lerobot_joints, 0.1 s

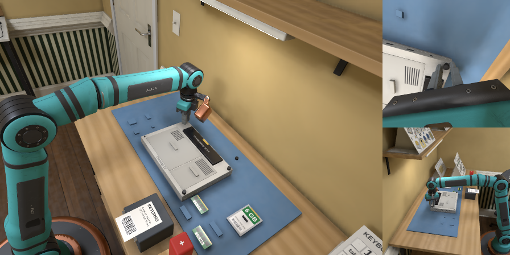R joints 10 11 86 0 82 66, 763 -117 60, 0 0 -100, 97 25 0, 20. Base. Camera 135 -617 743, 60 44 -67, 65 -75 8
{"j1.pos": 9.5, "j2.pos": 11.1, "j3.pos": 86.4, "j4.pos": 0.2, "j5.pos": 82.3, "j6.pos": 65.9, "grip.pos": 18, "forward.pos": 0.0, "left.pos": 0.0, "turn_left.pos": 0.0}

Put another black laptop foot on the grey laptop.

{"j1.pos": 9.5, "j2.pos": 11.1, "j3.pos": 86.2, "j4.pos": 0.2, "j5.pos": 82.5, "j6.pos": 65.9, "grip.pos": 25, "forward.pos": 0.0, "left.pos": 0.0, "turn_left.pos": 0.0}
